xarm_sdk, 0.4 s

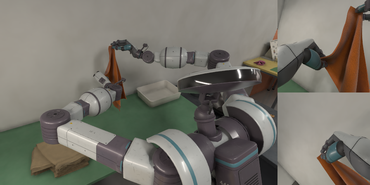R 942 2 574, 27 96 1, 92 -26 29, 0, tips 22 51 152, 30 70 154, 6 69 153. L 950 110 360, 87 -26 -42, -48 -63 -61, 0, tips 23 -47 154, 30 -65 156, 6 -60 154. Base. Camera -187 492 962, 72 -45 -53, -51 -86 3
right.set_servo_cartesian([942.0, 1.5, 573.9, 88.4, -73.0, 165.9])
right.set_gripper_position(0)
right.move_thumb(21.9, 51.0, 151.9)
right.move_index(30.4, 70.1, 154.2)
right.move_middle(5.8, 69.4, 153.4)
left.set_servo_cartesian([950.4, 110.4, 360.0, -124.2, -42.2, -82.3])
left.set_gripper_position(0)
left.move_thumb(22.9, -46.5, 154.2)
left.move_index(30.2, -64.7, 155.5)
left.move_middle(5.8, -60.4, 154.0)
base.move(0.0, 0.0, 0.0)

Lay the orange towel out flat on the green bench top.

right.set_servo_cartesian([950.7, -21.1, 577.8, 87.0, -71.7, 169.9])
right.move_thumb(25.3, 78.4, 139.6)
right.move_index(29.1, 50.0, 145.5)
right.move_middle(6.4, 60.6, 149.2)
left.set_servo_cartesian([958.2, 116.5, 387.6, -129.1, -36.6, -82.6])
left.move_thumb(25.8, -82.5, 138.2)
left.move_index(28.8, -40.0, 144.5)
left.move_middle(6.5, -51.6, 148.6)
base.move(0.0, -0.1, 0.0)
